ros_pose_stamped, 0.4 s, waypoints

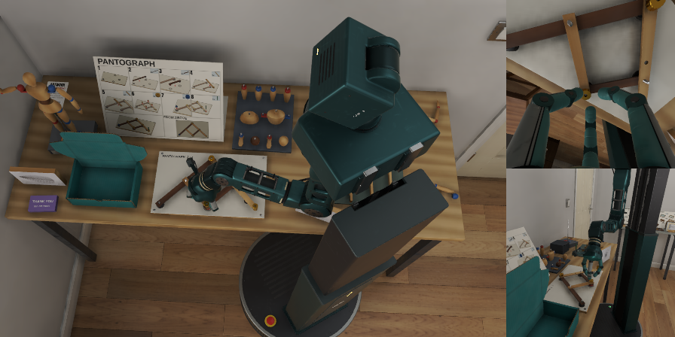R 297 233 873, 3 -1 -100, -47 -88 0, 28, tips 0 -22 152, 19 11 153, -20 11 152. Base. Camera -245 355 2328, 36 -19 -92, -48 -88 0
pose: {position: {x: 0.2974, y: 0.2334, z: 0.8730}, orientation: {x: 0.971, y: -0.240, z: 0.014, w: 0.003}}
gripper: {position: 0.0284}
thumb: {thumb_x: 0.0000, thumb_y: -0.0225, thumb_z: 0.1525}
index: {index_x: 0.0193, index_y: 0.0112, index_z: 0.1526}
middle: {middle_x: -0.0196, middle_y: 0.0113, middle_z: 0.1525}
base: {forward: 0.0000, left: 0.0000, turn_left: 0.000}

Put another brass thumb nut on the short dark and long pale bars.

pose: {position: {x: 0.3260, y: 0.1702, z: 0.8851}, orientation: {x: 0.995, y: -0.016, z: 0.096, w: -0.019}}
gripper: {position: 0.0282}
index: {index_x: 0.0191, index_y: 0.0114, index_z: 0.1527}
middle: {middle_x: -0.0199, middle_y: 0.0113, middle_z: 0.1525}
